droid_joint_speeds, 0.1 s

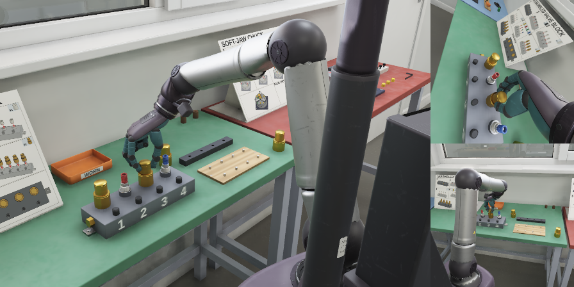R joints -7 23 2 91 40 58 -86, 525 181 98, -1 -1 -100, 25 97 -1, 21, tips 15 28 124, 24 64 126, 6 64 125, -10 40 59, -21 40 53. Torso joints 469. Base. Camera -397 541 644, 77 -47 -44, -51 -86 2

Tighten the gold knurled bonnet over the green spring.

[-0.74, -0.36, -0.46, 0.47, -0.75, -1.14, 2.23, 0.94, 0.000, 0.000, 0.000, 0.000, 0.000, 0.000, 0.000, 0.000, 0.000, 0.000, 0.000, 0.000, -0.002, 0.004, -0.014, 0.000, 0.000, 0.000, 0.00]
